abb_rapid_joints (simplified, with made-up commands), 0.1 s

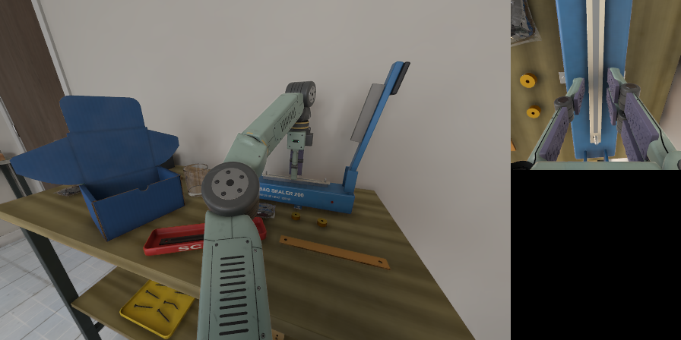R joints -26 124 81 47 71 114 -109, 814 -34 1175, 8 -2 -100, 98 -17 8, 28. Torso joints 616. Base. Camera 248 14 1386, 93 15 -35, 16 -99 0
MoveAbsJ [-25.6,123.6,80.5,47.1,70.5,114.2,-109.1], v10, fine, tool0;
g_MoveTo 27.9;
Set_torso [616.0];
Set_base [0.0,0.0,0.0];

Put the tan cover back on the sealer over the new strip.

MoveAbsJ [-36.2,123.9,71.0,63.7,70.8,109.4,-117.3], v800, fine, tool0;
g_MoveTo 43.0;
Set_base [-0.1,0.2,0.0];
